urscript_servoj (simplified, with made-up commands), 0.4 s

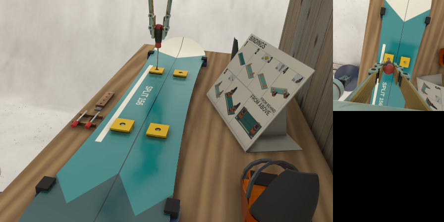R joints 52 32 91 2 55 -55, 537 -631 183, 4 0 -100, 2 -100 0, 32. Torso joints 20. Base. Camera -765 -834 483, 88 10 -46, 14 -99 7
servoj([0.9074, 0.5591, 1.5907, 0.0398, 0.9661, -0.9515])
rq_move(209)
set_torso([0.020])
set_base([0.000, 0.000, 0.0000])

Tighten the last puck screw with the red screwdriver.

servoj([0.8986, 0.5499, 1.6126, 0.0245, 0.9366, -0.2955])
rq_move(221)
set_base([0.000, 0.000, -0.0001])
